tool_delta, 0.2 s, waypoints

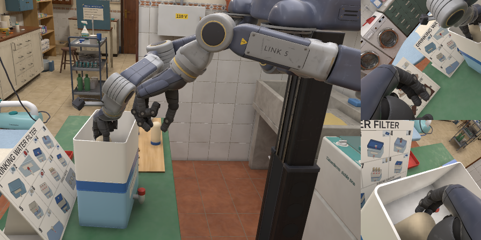R -216 453 912, 0 100 0, -49 0 87, 48, tips 15 15 125, 23 77 125, 6 79 125, -10 43 56, -22 42 50. L -36 270 646, 0 100 1, 97 0 -25, 20, tips 15 -30 124, 24 -65 126, 6 -65 126, -10 -40 66, -21 -39 59. Base. Camera 740, 2 37 93, 100 -6 0

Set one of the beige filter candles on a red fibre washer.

R500500500500501453506t500497500i500503500m500502500r501498503l500499503 L500500500500500500499t499500500i500500500m500500500l500500500 B500500500
